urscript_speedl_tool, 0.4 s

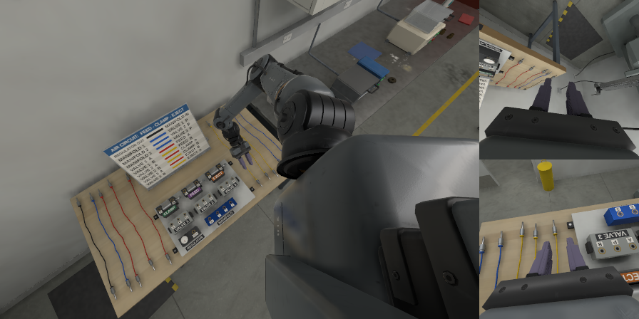R 42 859 330, 41 69 -60, -79 -7 -61, 31. L -155 750 -327, -68 73 5, -23 -16 -96, 31. Base. Head -87 67. Camera 966, 0 92 39, 100 0 0

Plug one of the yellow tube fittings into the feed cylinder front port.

speedl(in_tool([-0.042, -0.024, 0.097, 0.09, 0.04, 0.08]), a=5) # right
rq_move(171) # right
speedl(in_tool([0.000, 0.000, 0.000, 0.00, 0.00, 0.00]), a=5) # left
rq_move(170) # left
set_base([0.000, 0.000, 0.000])
set_head([0.00, 0.00])
